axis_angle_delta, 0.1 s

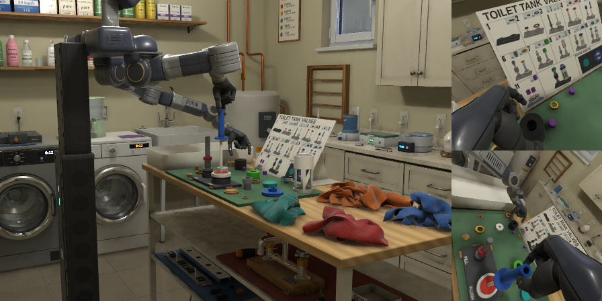R 442 -79 316, 0 0 -100, 77 64 0, 10, tips 15 29 125, 15 63 125, 7 45 62, -10 42 56, -22 42 51. L 682 190 92, -8 -41 -91, -98 18 0, 49, tips 15 -3 124, 15 -91 125, 7 -44 74, -10 -40 66, -21 -39 60. Base. Camera -468 -1840 451, 46 87 -15, 88 -47 0

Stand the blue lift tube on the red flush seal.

right position: -0.1 -0.1 -0.6; rotation: 0.17 0.98 0.12 0.1; gripper: 0.0; thumb: 0.2 1.6 -0.4; index: 0.2 -1.5 -0.5; middle: 0.0 0.0 0.0; ring: 0.0 0.0 0.0; little: 0.0 0.0 0.0
left position: 0.0 0.0 0.0; gripper: 4.9; thumb: 0.0 0.0 0.0; index: 0.0 0.0 0.0; middle: 0.0 0.0 0.0; ring: 0.0 0.0 0.0; little: 0.0 0.0 0.0
